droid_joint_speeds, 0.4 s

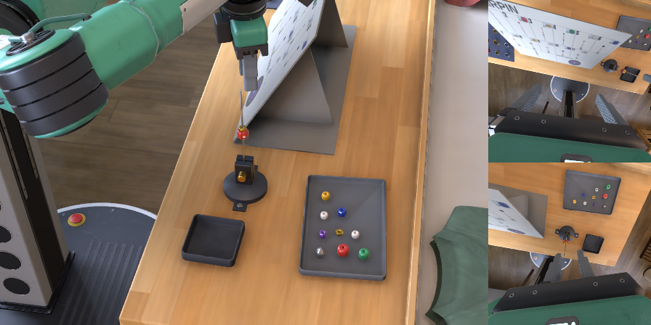R joints 129 43 -111 118 -63 84 49, 471 -173 1116, 1 0 -100, 33 -94 1, 31. L joints 120 31 -81 112 -57 102 -94, 420 81 1219, 0 0 -100, 0 -100 0, 110. Torso joints 605. Camera 652 -1160 1901, -14 70 -70, 99 16 -3

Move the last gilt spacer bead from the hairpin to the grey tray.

[-0.13, -0.01, -0.06, 0.17, -0.17, -0.17, 0.16, 0.72, 0.00, 0.00, 0.00, 0.00, 0.00, 0.00, 0.00, 0.00, 0.000]
